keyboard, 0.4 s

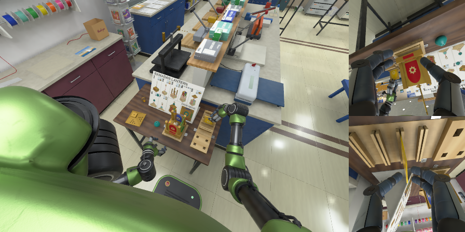R 269 728 469, -47 88 10, -38 -10 -92, 17, tips 0 -18 145, 12 16 146, -12 16 147. L -92 729 269, 33 77 55, -60 -28 75, 55, tips 0 37 145, 12 -36 147, -12 -36 146. Base. Camera 844, 0 83 55, 100 0 0

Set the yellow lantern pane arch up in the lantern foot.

R> f8 x1
